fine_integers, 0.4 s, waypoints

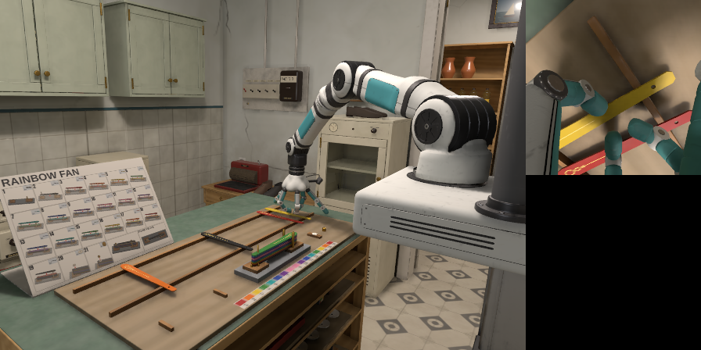R 628 -370 39, 0 0 -100, -3 100 0, 30, tips 0 -23 132, 113 -37 129, 14 18 133, -14 19 133, -113 -36 129. Base. Camera -70 803 480, 58 -79 -21, -81 -59 2
62796,-37017,3947,394,-31368,-26,2970,0,-2277,13214,11258,-3682,12926,1359,1837,13274,-1350,1853,13278,-11256,-3637,12929,0,0,0

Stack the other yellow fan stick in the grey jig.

62842,-36818,4009,390,-31365,-37,2973,0,-2276,13215,11224,-3680,12925,1290,1888,13210,-1357,1875,13205,-11292,-3620,12891,-2,12,4
